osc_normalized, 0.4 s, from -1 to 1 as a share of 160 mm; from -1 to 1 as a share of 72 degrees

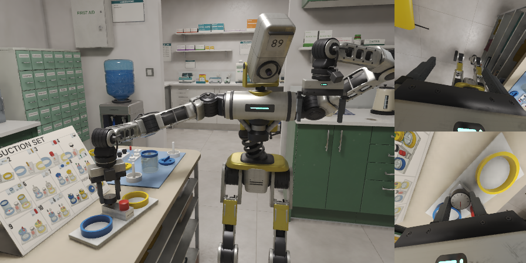R 511 -481 72, -1 0 -100, -67 74 0, 43. L 360 182 333, 0 0 -100, 0 -100 0, 110. Base. Camera 1291 -10 520, -95 -20 -25, -21 98 -1

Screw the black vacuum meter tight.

[-0.001, -0.001, 0.000, -0.001, -0.008, -0.011, -0.01, 0.000, 0.000, 0.000, 0.000, 0.000, 0.000, -1.00, 0.000, 0.000, 0.000]
